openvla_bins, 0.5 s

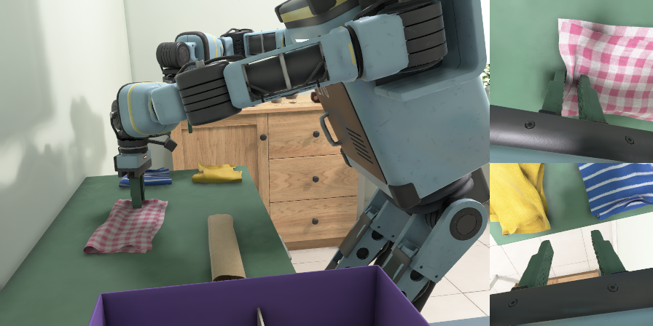R -188 -97 1213, 4 96 28, -99 7 -11, 50. L -252 91 1002, 3 98 21, -5 21 -98, 18. Base. Camera 1153, -4 -96 -28

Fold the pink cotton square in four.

128 128 128 128 128 128 115 128 129 123 124 129 129 17 128 128 128
